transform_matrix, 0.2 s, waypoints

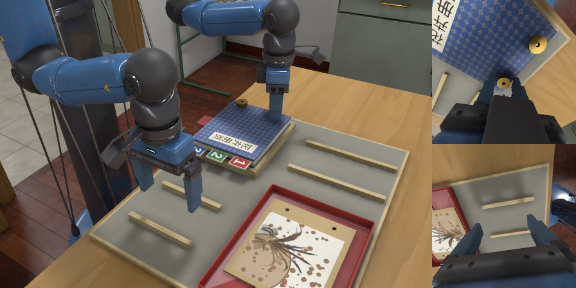R 399 -241 92, 1 0 -100, -100 -2 -1, 93. L 423 128 65, 0 0 -100, -44 90 0, 37. Base. Camera 747 -600 558, -45 66 -60, 84 54 -4
right matrix: 0.016 -1.000 0.008 0.399 -1.000 -0.016 0.003 -0.241 -0.003 -0.008 -1.000 0.092; gripper: 0.093
left matrix: -0.899 -0.438 0.000 0.423 -0.438 0.899 -0.001 0.128 0.000 -0.001 -1.000 0.065; gripper: 0.037
base: 0.000 0.000 0.000

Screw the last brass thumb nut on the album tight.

right matrix: 0.015 -1.000 0.006 0.399 -1.000 -0.015 0.003 -0.241 -0.002 -0.006 -1.000 0.092
left matrix: -0.574 -0.819 0.001 0.423 -0.819 0.574 -0.001 0.128 0.000 -0.001 -1.000 0.065
